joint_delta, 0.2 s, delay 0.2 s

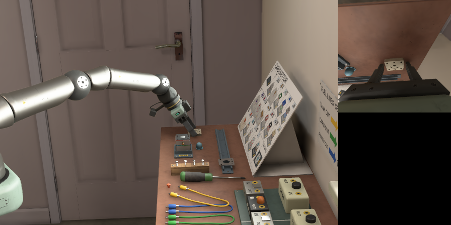R joints -16 81 -24 30 0 47 50, 860 62 18, 44 -28 -85, 55 84 0, 61. Torso joints 579. Base. Camera -308 -1557 845, 51 78 -35, 82 -56 -5

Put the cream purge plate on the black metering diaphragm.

R500500500500500500500486 B500500500
